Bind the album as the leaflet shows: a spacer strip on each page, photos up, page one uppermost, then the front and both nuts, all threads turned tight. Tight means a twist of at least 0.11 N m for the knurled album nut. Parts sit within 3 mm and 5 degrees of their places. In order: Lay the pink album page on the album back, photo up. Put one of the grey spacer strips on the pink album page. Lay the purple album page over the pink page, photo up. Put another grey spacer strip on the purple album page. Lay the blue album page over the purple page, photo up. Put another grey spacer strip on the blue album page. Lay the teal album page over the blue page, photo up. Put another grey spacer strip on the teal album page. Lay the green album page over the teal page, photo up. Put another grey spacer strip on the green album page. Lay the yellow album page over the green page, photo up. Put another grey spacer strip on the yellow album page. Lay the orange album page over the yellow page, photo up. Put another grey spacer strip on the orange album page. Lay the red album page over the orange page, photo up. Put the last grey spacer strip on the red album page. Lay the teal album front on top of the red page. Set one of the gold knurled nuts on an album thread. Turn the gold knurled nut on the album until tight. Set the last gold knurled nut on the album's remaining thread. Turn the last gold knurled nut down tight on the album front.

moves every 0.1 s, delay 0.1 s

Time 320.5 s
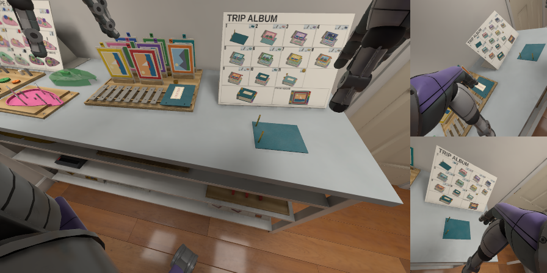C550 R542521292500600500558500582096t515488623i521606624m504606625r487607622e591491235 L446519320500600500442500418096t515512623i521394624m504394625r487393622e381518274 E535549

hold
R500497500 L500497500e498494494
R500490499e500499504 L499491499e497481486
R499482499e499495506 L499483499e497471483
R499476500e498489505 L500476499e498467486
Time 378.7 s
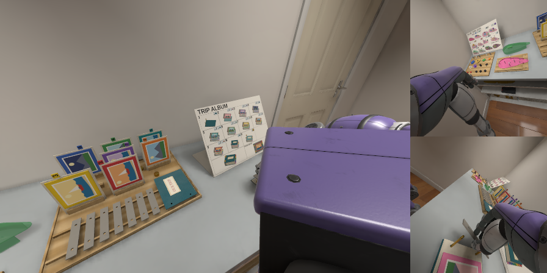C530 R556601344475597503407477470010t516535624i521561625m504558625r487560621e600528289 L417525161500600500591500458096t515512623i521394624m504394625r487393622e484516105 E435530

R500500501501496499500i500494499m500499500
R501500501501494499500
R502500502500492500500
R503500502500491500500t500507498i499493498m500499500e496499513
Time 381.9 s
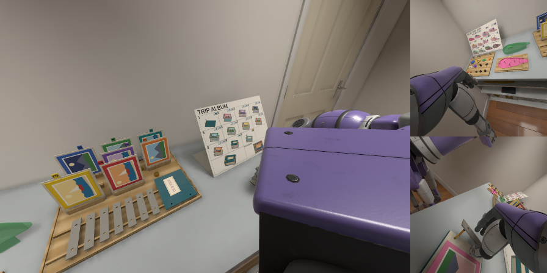C530 R558602345476597497419478445033t515523625i521571626m504571625r487572621e597529299 L417526161500600500591500458096t515512623i521394624m504394625r487393622e484516105 E435530

R492503507497499488500
R488505510496499482500
R486507513495499479500
R485507514495498478500
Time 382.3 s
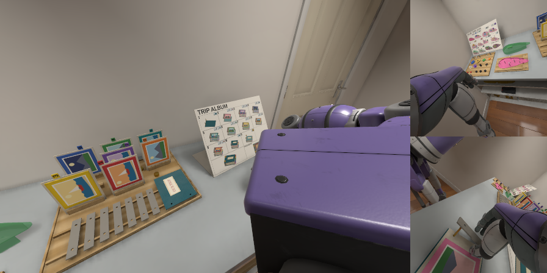C530 R555603348492599493417489445033t515523625i521571626m504571625r487572621e593526306 L417526161500600500591500458096t515512623i521394624m504394625r487393622e484516105 E435530

R485507513495498478500
R488506510496499482500
R492504507497500488500
R497502504499500494500
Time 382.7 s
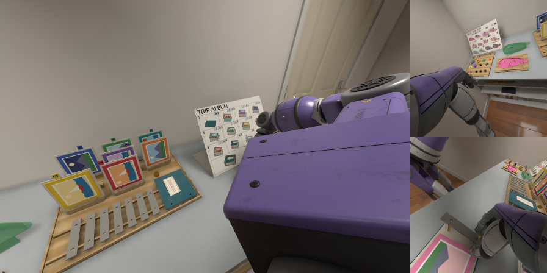C530 R550606353523596486419511443033t515523625i521571626m504571625r487572621e583522319 L417526161500600500591500458096t515512623i521394624m504394625r487393622e484516105 E435530

hold
R500500500
hold
hold
R499501499500497498500
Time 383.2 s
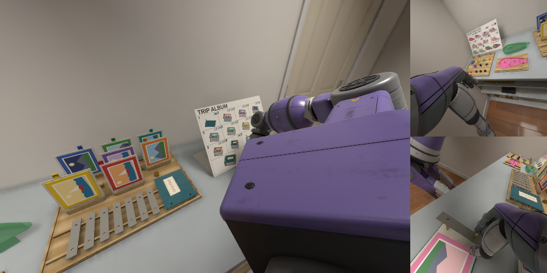C530 R550607354528595485419515443033t515523625i521571626m504571625r487572621e581522322 L417526161500600500591500458096t515512623i521394624m504394625r487393622e484516105 E435530

R499503499500494496500t500505500i500495500m500497500r500498501
Rt500508500i500493500m500495500r500496501
Ri500493500m500495500r500495500
R500499500500500499500t500506500i500493500m500495500r500494500
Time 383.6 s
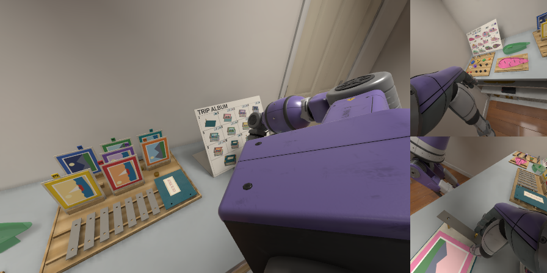C530 R550608354532594486423517438026t515527625i521566626m504568625r487570622e579522323 L417526161500600500591500458096t515512623i521394624m504394625r487393622e484516105 E435530

Rt500501500i500498500m500495500r500494500
Ri500498499m500495500r500495500
Rt501505499i500495499m500499500r500493500
Rt501510497i500492498m500500499r500493500
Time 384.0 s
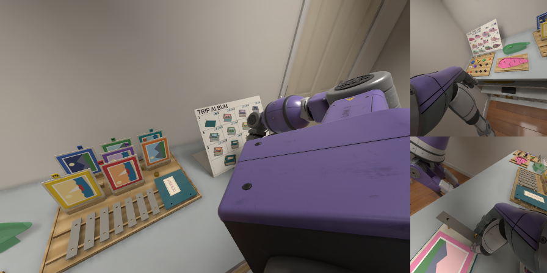C530 R550607354533593486423518438020t515528625i521563626m504563626r487563622e579522323 L417526161500600500591500458096t515512623i521394624m504394625r487393622e484516105 E435530

Rt501512497m500500499
Rm500498499
Rt501510498
Rt501508498i499494498
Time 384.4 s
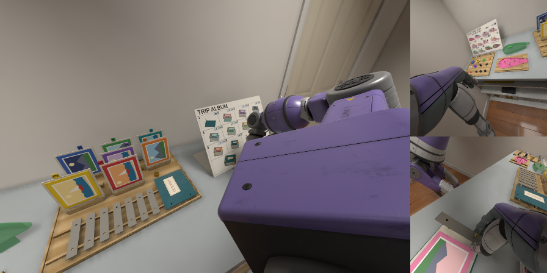C530 R550607354533593486423518438015t515532624i521561626m504564625r487556622e579522323 L417526161500600500591500458096t515512623i521394624m504394625r487393622e484516105 E435530

Rt501502500
Rt501501500i500497500
Rt500501500i500499500
Rt500500499i500501500m500501500r500501500
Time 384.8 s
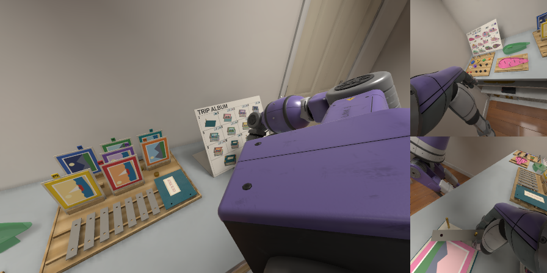C530 R550607354533593486423518438009t515536624i521558625m504562625r487556622e579522323 L417526161500600500591500458096t515512623i521394624m504394625r487393622e484516105 E435530

Rt500499500i500502500m500502500r500502500
Rt500498500i500502500m500503500r500503500
Rt500498500i500503500m500503500r500503500
Rt500494500i500507500m500506500r500507500
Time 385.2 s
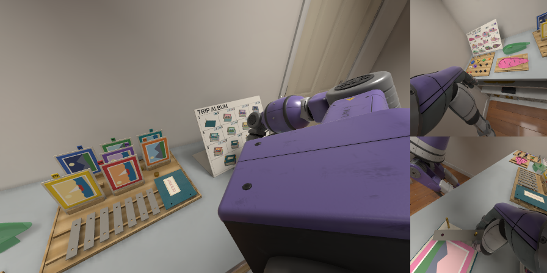C530 R550607354533593486423518438012t514535624i521560626m504564625r487558622e579522323 L417526161500600500591500458096t515512623i521394624m504394625r487393622e484516105 E435530

Rt500492500i500508500r500510500
Rt501493501r500510500
Rt501495501r500506500
hold
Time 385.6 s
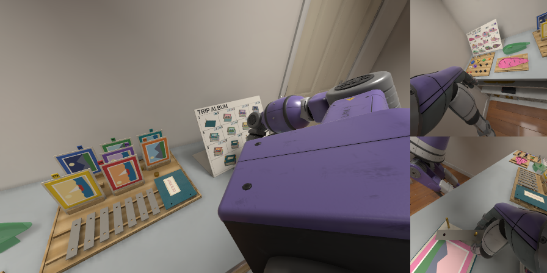C530 R550607354533593486423518438027t515527624i521568625m504569625r487568622e579522323 L417526161500600500591500458096t515512623i521394624m504394625r487393622e484516105 E435530

hold
Rt500498500i500502500m500501501r500501500
R499501499t500493500i500507500m500507501r500507500
R498501498t500491500i500509500m500509500r500509500
R497500497
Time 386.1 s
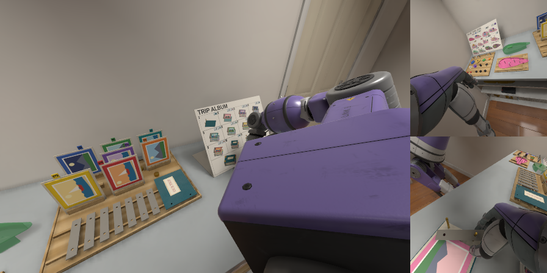C530 R549607354533593486423518438034t515523625i521572626m504571626r487572622e579522323 L417526161500600500591500458096t515512623i521394624m504394625r487393622e484516105 E435530

R496500497
hold
hold
hold
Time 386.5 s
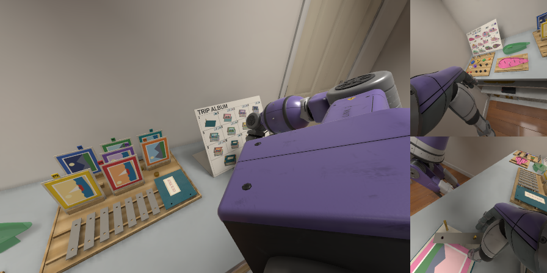C530 R548608353533593486423518438048t515516625i521578626m504579625r487579622e579522323 L417526161500600500591500458096t515512623i521394624m504394625r487393622e484516105 E435530

R501498500500499503500
R503497499500497505500
R505496498501496508500
R506495497502495511500
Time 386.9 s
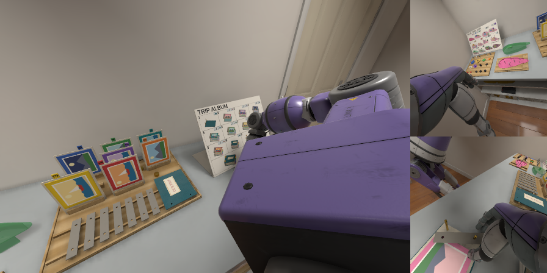C530 R549607353530595487424515437048t515516625i521578626m504579625r487579622e580522322 L417526161500600500591500458096t515512623i521394624m504394625r487393622e484516105 E435530

R506495497502495511500
R505496497501496510500
R505497498501496509500
R505497498501496509500
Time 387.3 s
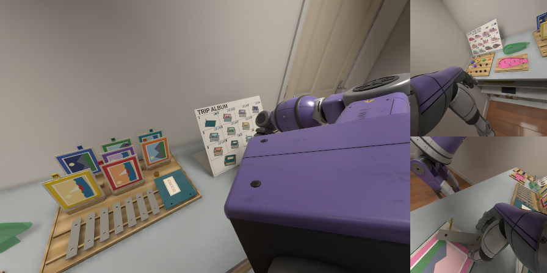C530 R550605352515599491427505432048t515516625i521578626m504579625r487579622e584522317 L417526161500600500591500458096t515512623i521394624m504394625r487393622e484516105 E435530

R505498497501496510500
R506499497501495510500
R506499498501495510500
R506499498501495510500t500504500i500497500m500497500r500497500
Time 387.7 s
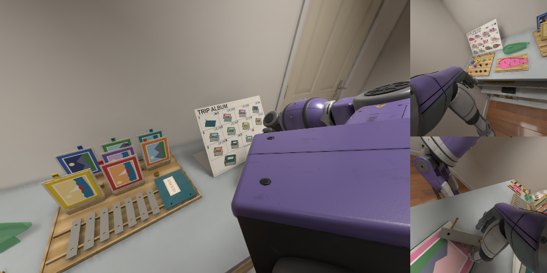C530 R552604350501600493432496427048t515516625i521578626m504579625r487579622e587524314 L417526161500600500591500458096t515512623i521394624m504394625r487393622e484516105 E435530

R506500497502495510500t500506500i500495500m500495500r500495500
R505501497502496510500t500506500i500495500r500495500
R505502498501496510500i500495500m500495500r500495500
R506502498501495511500t500504499m500499500
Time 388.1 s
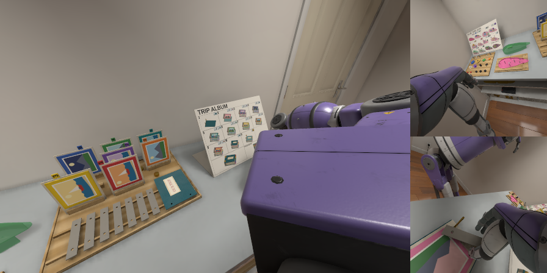C530 R554604349486599495438487422039t515521625i521574626m504574625r487575622e590527311 L417526161500600500591500458096t515512623i521394624m504394625r487393622e484516105 E435530

R507503497502494513500t500501500m500499500
R508505497502493514500m500499500
R507505497502494513500e504522495
R505504498501495510500e503521495
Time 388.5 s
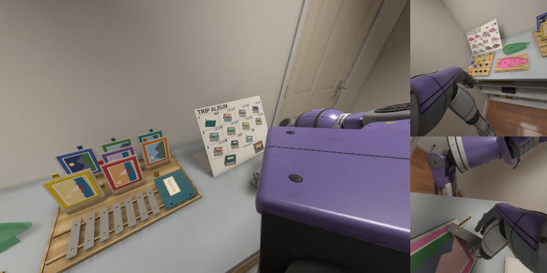C530 R556605348467594496449478417034t515523625i521571626m504572625r487572622e591533310 L417526161500600500591500458096t515512623i521394624m504394625r487393622e484516105 E435530

R503503498501497505500e501510499
hold
R500500500500500500500
hold
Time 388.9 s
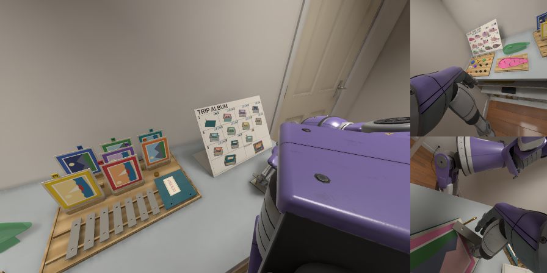C530 R557606348459591495455475414034t515523625i521571626m504571625r487572622e592538308 L417526161500600500591500458096t515512623i521394624m504394625r487393622e484516105 E435530

hold
R500501500499499500500
R499502500498499500500
R499502501498499500500
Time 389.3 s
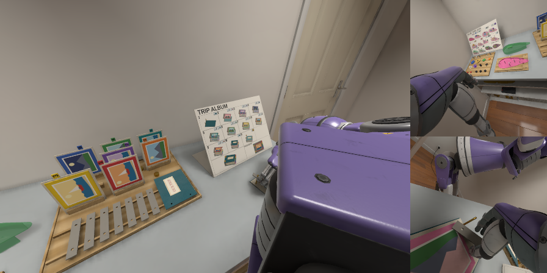C530 R557607348459591494456474414034t515523625i521571626m504571625r487572622e592538309 L417526161500600500591500458096t515512623i521394624m504394625r487393622e484516105 E435530

hold
hold
hold
Rt500506500i500494500m500495500r500494500
hold
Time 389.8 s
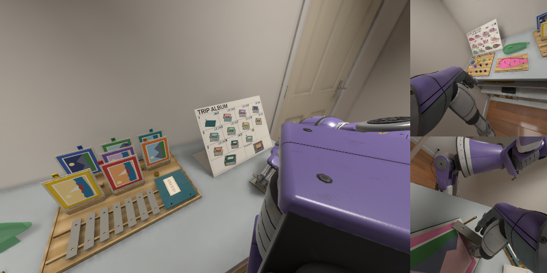C530 R557607348459591492456473414033t515523625i521571626m504571625r487571622e591538310 L417526161500600500591500458096t515512623i521394624m504394625r487393622e484516105 E435530

Rt500506500i500494500m500495500r500494500
Rt500505500i500494500m500495500r500494500
Rt500505500i500494500m500495500r500494500
Rt500500499i500499499m500495500r500494500
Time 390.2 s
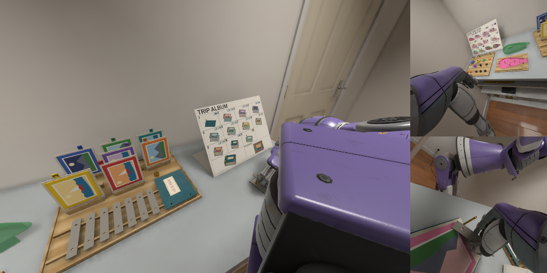C530 R557607348459591492456473414020t515529625i521564626m504564625r487563622e591538310 L417526161500600500591500458096t515512623i521394624m504394625r487393622e484516105 E435530

Rt500503499i500497499m499500500r500499500
Rt500508498i500495499m500500499r500498499
Rt500512498i500493499
Rm500498499
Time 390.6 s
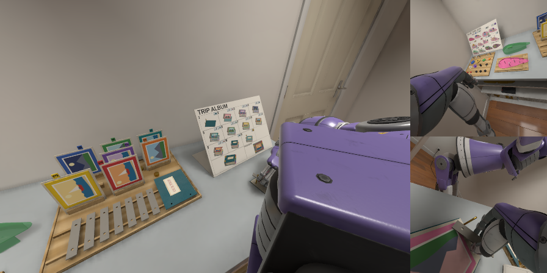C530 R557607348459591492456473414019t515529625i521563626m504563625r487561622e591538310 L417526161500600500591500458096t515512623i521394624m504394625r487393622e484516105 E435530

Rt500510498
hold
Ri499493498
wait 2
R500499499500501498500
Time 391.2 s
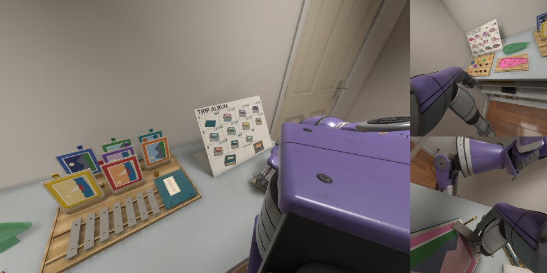C530 R557607348459591492456473414018t515530625i521563626m504563625r487561622e591538310 L417526161500600500591500458096t515512623i521394624m504394625r487393622e484516105 E435530

R500498499501501495500
R499497499501501492500
R498496499501502490500
R498495499501503488500
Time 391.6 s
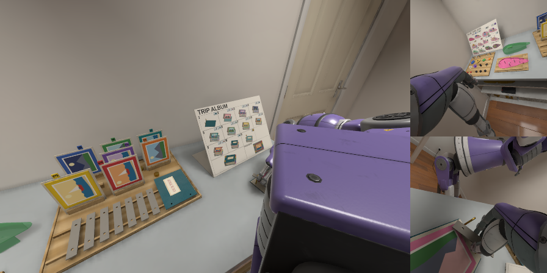C530 R557606347467594494453478415018t515530625i521563626m504563625r487560622e592536309 L417526161500600500591500458096t515512623i521394624m504394625r487393622e484516105 E435530

R498494499500503487500
R497494499500503488500
R497494500500504488500
R498494500499503489500
